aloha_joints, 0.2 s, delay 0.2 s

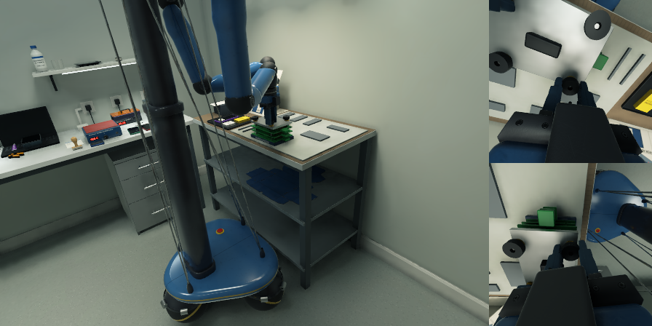R joints -32 -6 112 0 -105 109, 345 -52 903, 0 0 -100, -97 -22 0, 31. L joints -22 6 99 0 -105 -148, 442 69 909, 0 0 -100, -18 98 0, 30. Torso joints 778. Base. Camera -430 -992 1296, 49 75 -44, 81 -58 -10
[-0.386, 0.105, 1.731, -0.001, -1.837, -2.577, 0.32, -0.551, -0.113, 1.953, 0.001, -1.841, 1.896, 0.33, 0.778, 0.000, 0.000, 0.000]

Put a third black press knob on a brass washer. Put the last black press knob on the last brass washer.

[-0.388, 0.102, 1.729, -0.001, -1.831, -2.920, 0.48, -0.554, -0.119, 1.959, 0.001, -1.840, 2.240, 0.49, 0.778, 0.000, 0.000, 0.000]
